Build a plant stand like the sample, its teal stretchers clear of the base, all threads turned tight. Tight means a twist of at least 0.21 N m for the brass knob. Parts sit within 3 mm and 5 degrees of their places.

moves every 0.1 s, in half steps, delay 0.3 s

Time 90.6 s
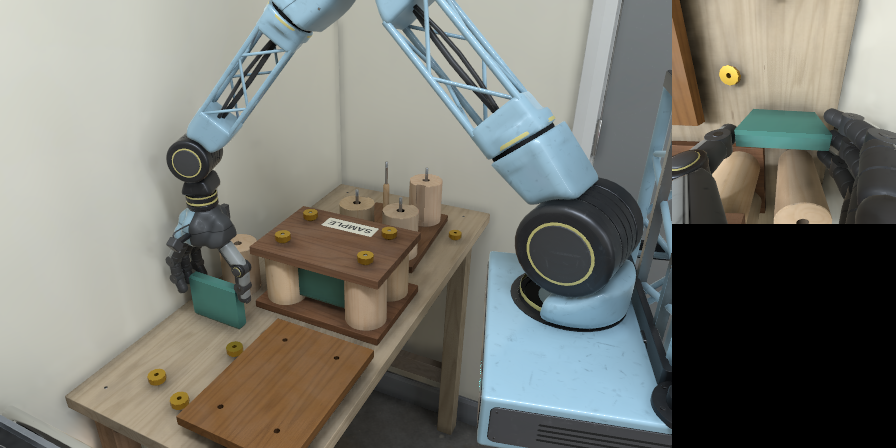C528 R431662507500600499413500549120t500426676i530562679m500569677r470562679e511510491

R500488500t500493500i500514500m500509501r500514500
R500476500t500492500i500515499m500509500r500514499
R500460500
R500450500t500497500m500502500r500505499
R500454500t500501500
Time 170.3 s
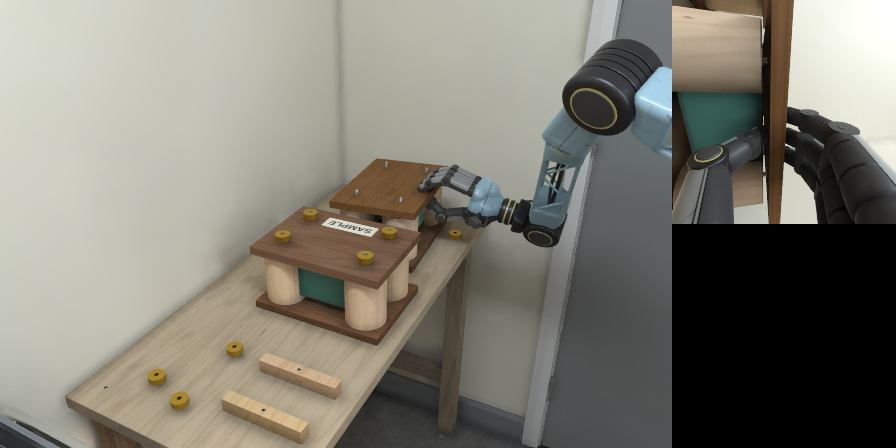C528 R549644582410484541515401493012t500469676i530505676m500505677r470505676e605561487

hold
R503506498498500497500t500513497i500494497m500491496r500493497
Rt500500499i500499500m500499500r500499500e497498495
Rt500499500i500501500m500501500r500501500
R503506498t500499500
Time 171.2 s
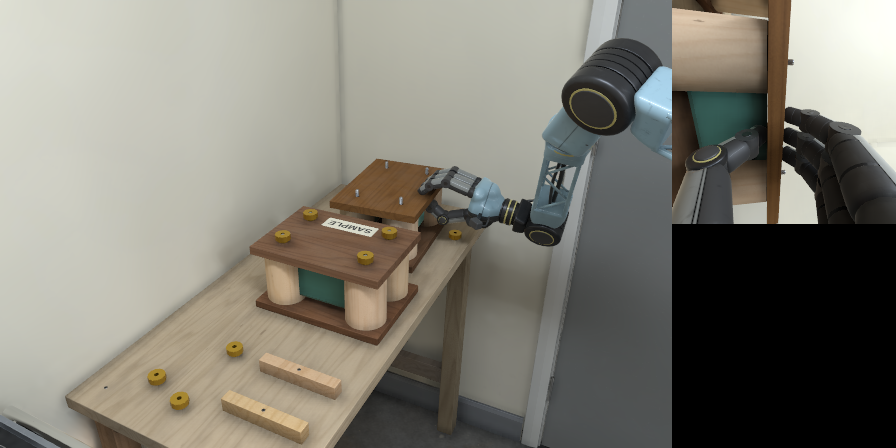C528 R549646581410486541513401493016t500466677i530506676m500506677r470506676e605561486

R525500488t500489500i500520502m500518501r500519502
R532502484t500491500i500520502m500519501r500521502
R542502480t500496500m500516501
R549500476t500501500i500507501
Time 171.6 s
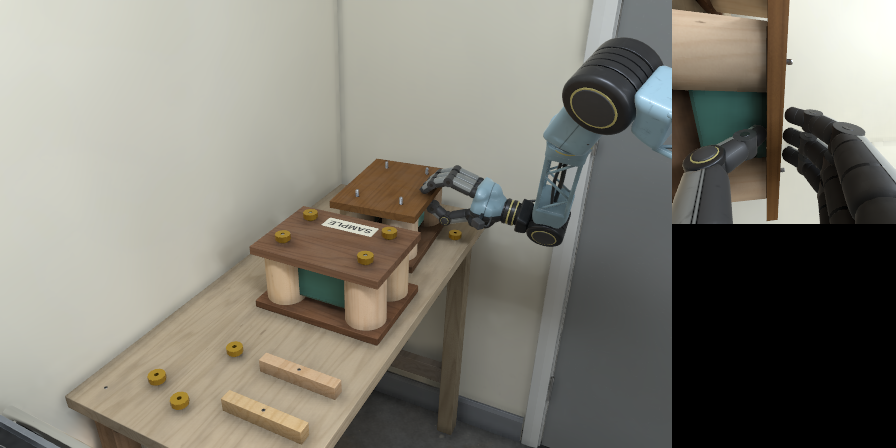C528 R552645581410486541513401493027t500462676i530515676m500513677r470514676e605560487

R544498477i500503500
R534498483t500503500i500502500e499496498
R517500490t500503500m500501500r500501500
Rt500504500
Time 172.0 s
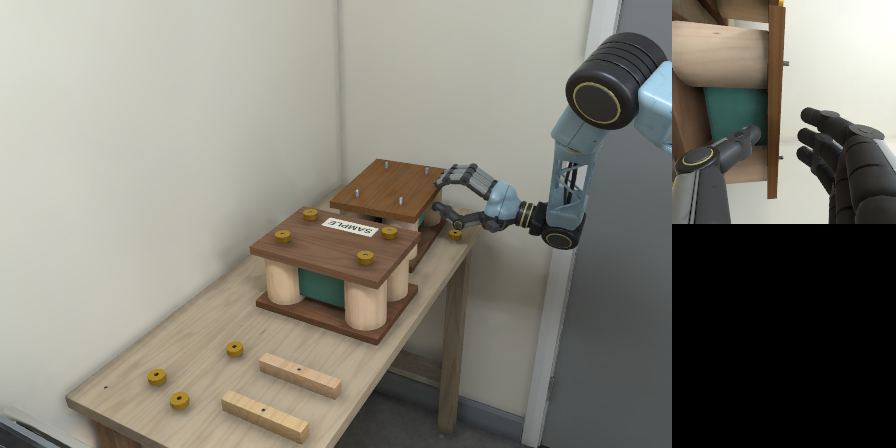C528 R560646576410486542512401493051t500457676i530531678m500531678r470531678e607558487

R500500500t500504500
Rt500504500
Rt500504500
hold
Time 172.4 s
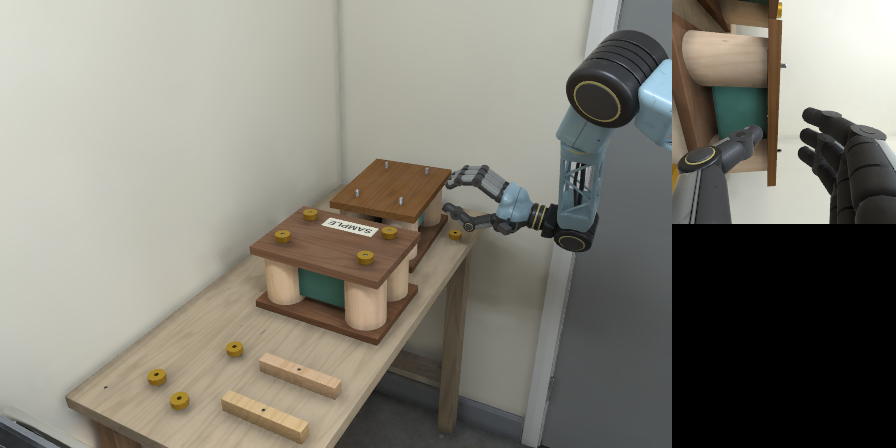C528 R564646575410486541513401493048t500460676i530533678m500532678r470532678e606558487

R500500500t500503500
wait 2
R496488498504504495500t500497500i500504500m500504500r500504500
R492470493507508489500t500493500i500507500m500508500r500507500
R484440484515514478500t500492500i500508500m500509500r500509500
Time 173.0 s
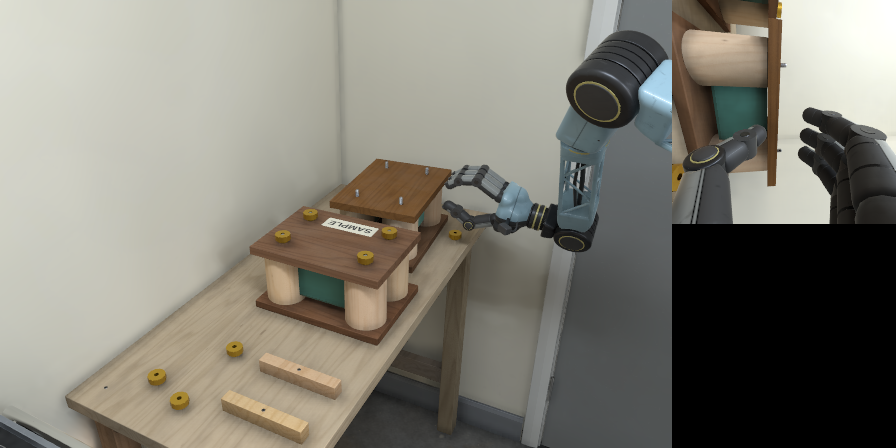C528 R564646575410486541513401493044t500465676i530533678m500532678r470532678e606558487

R479420475522520466500i500506500r500506500
R476412470527524459500
R474416467528526456500
R476428467525524455500
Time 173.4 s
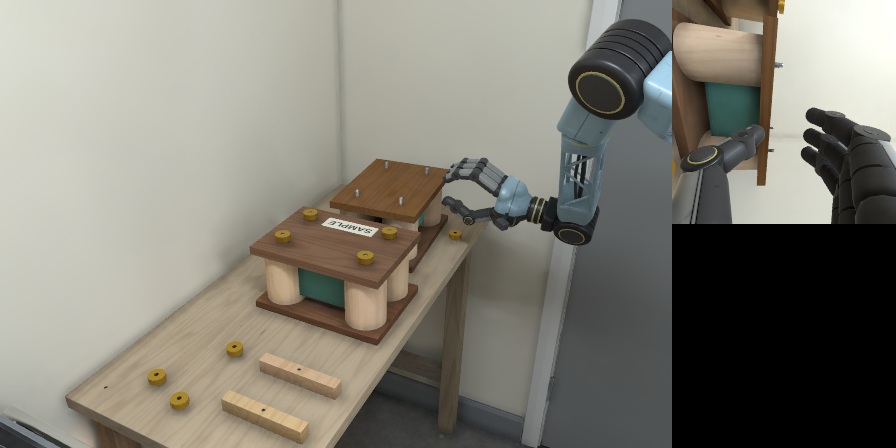C528 R561638573412492546501401485057t500459676i530539678m500539678r470539678e603546475

R479440464521522457500e503416378
R482450462519520457500e509426384
R483458459518518455500
R483464455514516452500
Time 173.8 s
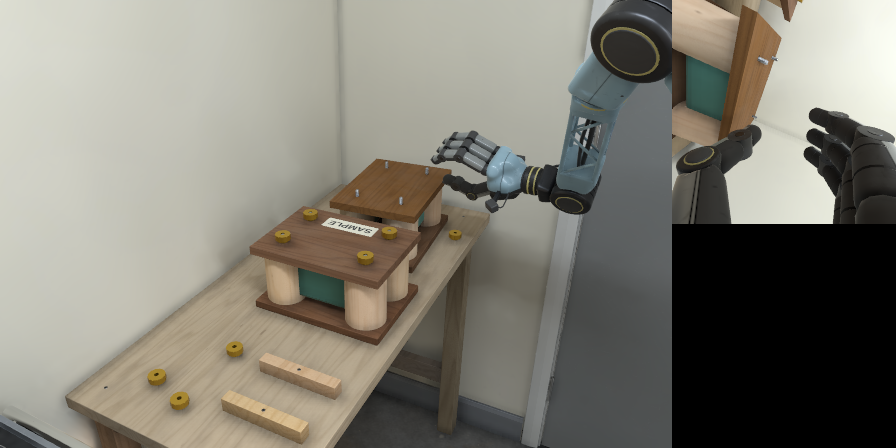C528 R556621566422509562465412469061t500457676i530541678m500541678r470541678e601527449

R483470452511514452500e526442397
R485474446509512448500e546432413
R488480435508510442500e556432417
R484490421503506438500e549444413
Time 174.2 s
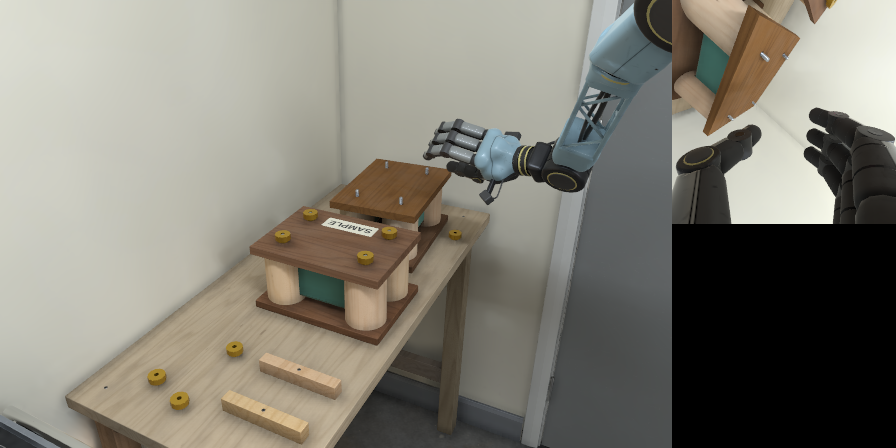C528 R553615557434525571436432465061t500457676i530541678m500541678r470541678e604515427

R485500414499500438500e539460417
R486510413495496440500e523478417
R487522403490492439500e514490418
R484532389483486436500
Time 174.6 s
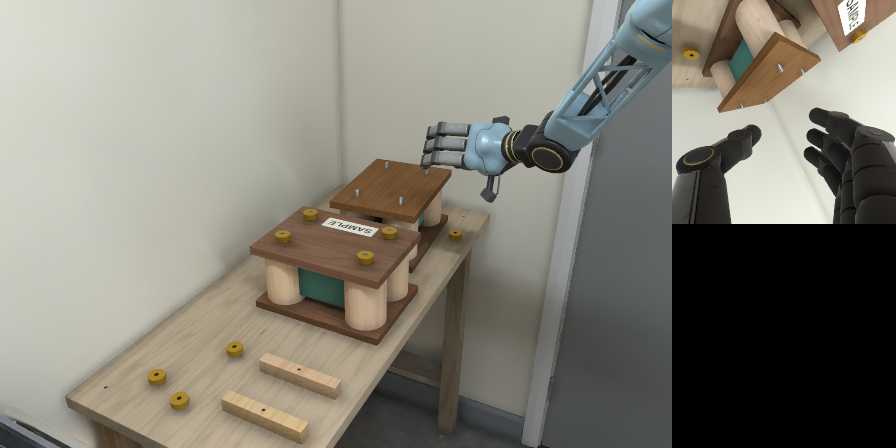C528 R551612545449543575415460465061t500457676i530541678m500541678r470541678e614503411

R486542381478480439500
R489550382474476443500
R490558383471474450500
R491560385468470454500
